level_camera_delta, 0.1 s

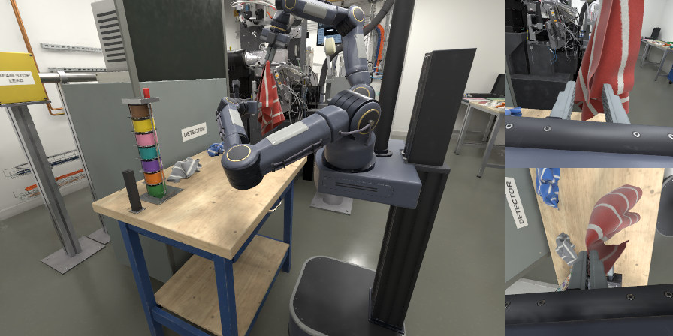R 67 -44 1080, -31 94 15, 84 34 -42, 3. L 8 117 1029, 44 3 90, 90 0 -44, 35. Base. Camera 1247, -1 37 93, 100 3 0

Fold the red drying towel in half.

R500500500500500500502 L502500503500500500465
